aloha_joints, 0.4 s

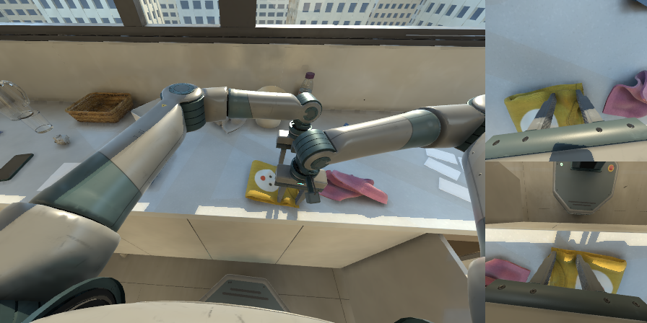R joints 95 34 -103 136 80 -82 108, 429 -123 20, 9 0 -100, 8 100 0, 50. L joints 90 -2 -95 79 96 -86 -104, 562 -130 21, -9 1 -100, -8 -100 -1, 51. Torso joints 670. Base. Head 6 47. Camera 134 7 524, 67 7 -74, 10 -99 0
[1.566, -0.029, -1.658, 1.387, 1.668, -1.509, -1.808, 0.40, 1.656, 0.588, -1.793, 2.382, 1.403, -1.424, 1.883, 0.39, 0.670, 0.000, 0.000, 0.000, 0.102, 0.829]

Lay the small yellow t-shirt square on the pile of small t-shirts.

[1.564, -0.016, -1.659, 1.400, 1.664, -1.505, -1.808, 0.30, 1.652, 0.575, -1.792, 2.373, 1.402, -1.424, 1.889, 0.30, 0.669, 0.000, 0.000, 0.000, 0.102, 0.829]
